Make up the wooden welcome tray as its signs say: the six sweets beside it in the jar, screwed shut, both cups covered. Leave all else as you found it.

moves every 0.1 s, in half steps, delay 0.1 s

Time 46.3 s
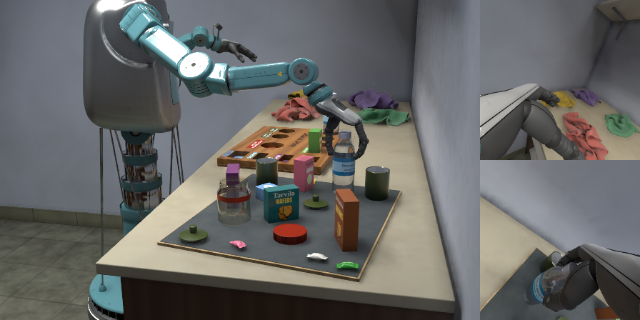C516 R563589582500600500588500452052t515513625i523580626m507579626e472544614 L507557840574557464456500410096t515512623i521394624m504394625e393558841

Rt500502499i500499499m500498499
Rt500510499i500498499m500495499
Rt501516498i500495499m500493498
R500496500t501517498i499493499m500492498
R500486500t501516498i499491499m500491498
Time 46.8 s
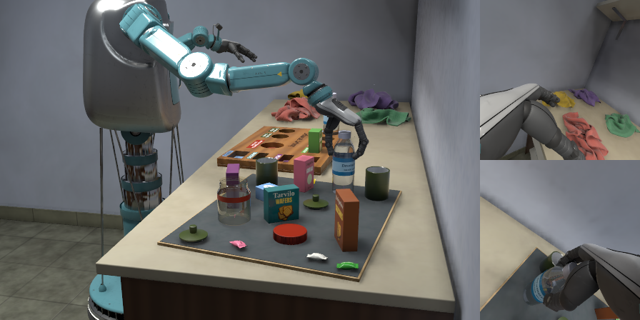C516 R563589582500600500588500452049t515514624i524578625m506578625e472544614 L507557840574557464456500410096t515512623i521394624m504394625e393558841

R500472500t501516498
R500462500m500491498
R500460500
R501472502
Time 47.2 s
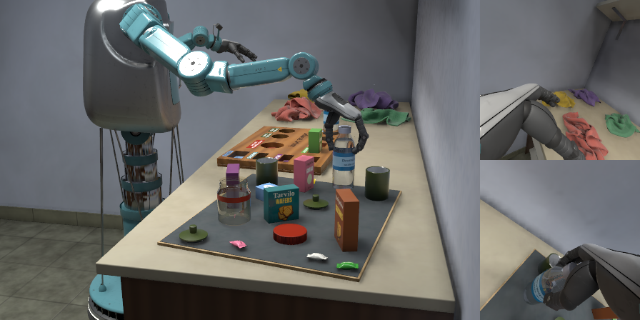C516 R562585582500600500588500452047t515515624i524577625m506577625e472542614 L507557840574557464456500410096t515512623i521394624m504394625e393558841

R500488500
hold
hold
R503498516
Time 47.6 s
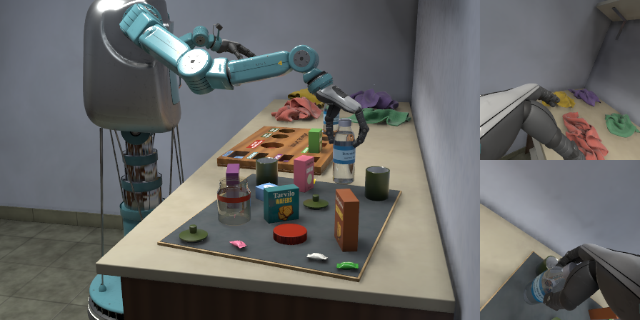C516 R563581582500600500588500452047t515514624i524577625m506577625e472541613 L507557840574557464456500410096t515512623i521394624m504394625e393558841

R509496535
R516496561500498500500e502508505
R520496579500496500500
R523496595500494500500
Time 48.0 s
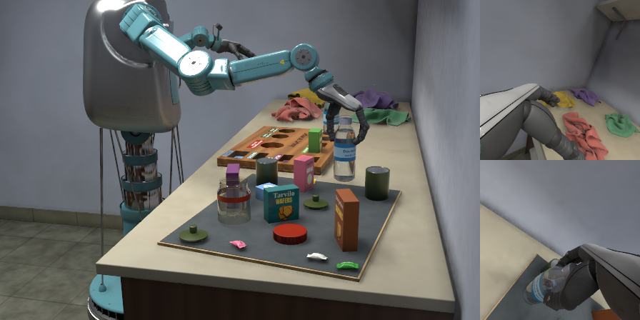C516 R564581589500600499588500453047t515514624i524577625m506577625e472543614 L507557840574557464456500410096t515512623i521394624m504394625e393558841

R526496602500494500500
R525494605500494500500
R521494607501494502500
R520494607503494501500
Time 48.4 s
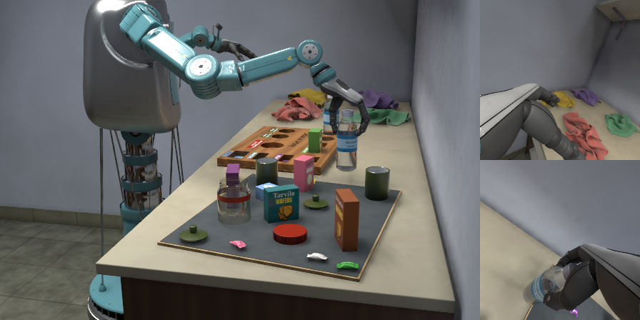C516 R570580609500600499590500457047t515514624i524577625m506577625e476546619 L507557840574557464456500410096t515512623i521394624m504394625e393558842

R518494608502492499500
R515494607500492500500
R511496607500492500500
R509496608500492500500
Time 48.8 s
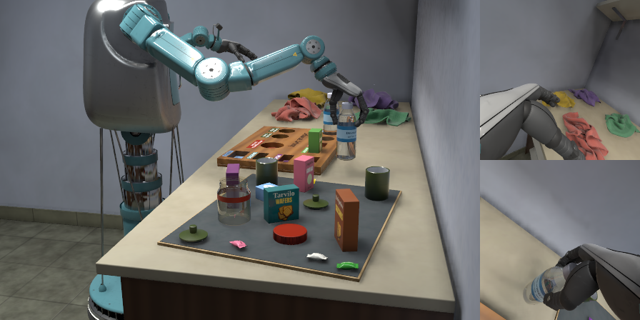C516 R573580632500600500592500461047t515514624i524577625m506577625e481549628 L507557840574557464456500410096t515512623i521394624m504394625e393558842

R507494609500492500500
R504494608500492500500
R502496607500492500500e522500549
R498496608500492500500e520498550
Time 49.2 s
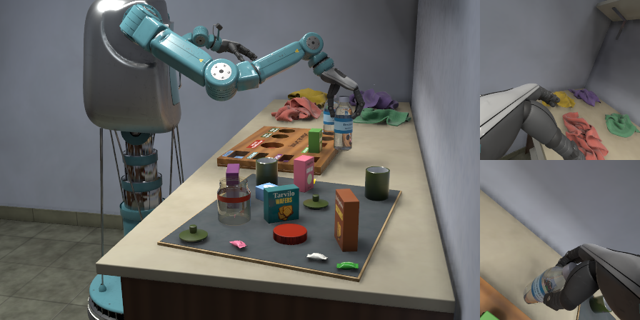C516 R575579655500600499594500467047t515514624i524577625m506577625e486551638 L507557840574557464456500410096t515512623i521394624m504394625e393558842

R495494607500494500500e520498555
R494494608501494502500e517500558
R491494607501494502500e516498561
R489496608500492500500e514496560
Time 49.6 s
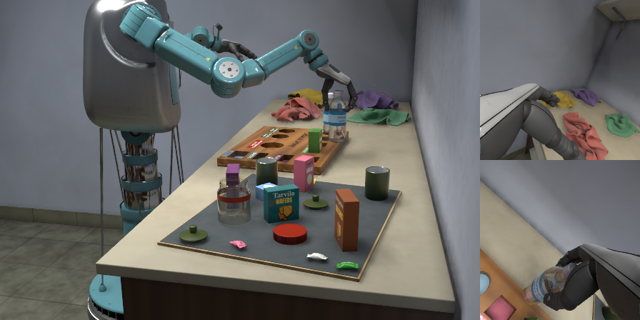C516 R574578678499600499596501471047t515514624i524577625m506577625e490550650 L507557840574557464456500410096t515512623i521394624m504394625e393558841

R487498604500494500500
R488504595500496500500
R490508581500496500500
R492518552
